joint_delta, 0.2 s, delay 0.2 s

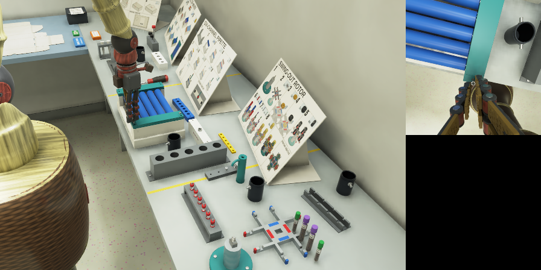R joints -39 13 43 99 0 25 -158, 399 296 139, -1 -1 -100, 28 -96 1, 8. Torso joints 338. Base. Camera 205 -851 886, 31 75 -59, 93 -36 3

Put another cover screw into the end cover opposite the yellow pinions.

R499513505493500489504497 B500500500
